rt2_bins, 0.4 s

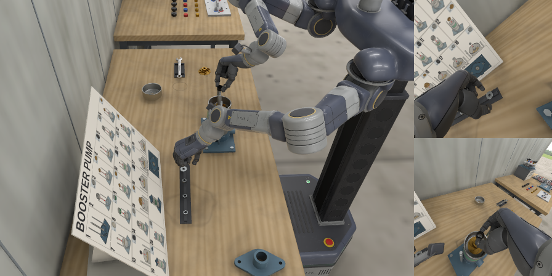R 459 -2 236, 33 20 -92, 51 -86 0, 8, tips 15 30 124, 15 61 126, 6 44 65, -10 42 58, -21 41 53. L 583 180 52, 0 -1 -100, -100 -2 0, 21, tips 15 -22 125, 15 -72 126, 6 -43 74, -10 -40 66, -22 -39 60. Base. Camera 588 984 959, -6 -71 -70, -100 7 2

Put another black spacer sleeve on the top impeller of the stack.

0 128 127 123 128 128 128 255 128 128 128 128 128 128 128 128 128 128 128 128 128 128 128 128 128 128 128 128 128 200 128 128 128 128 128 128 128 128 128 128 128 128 128 128 128 128 128 128
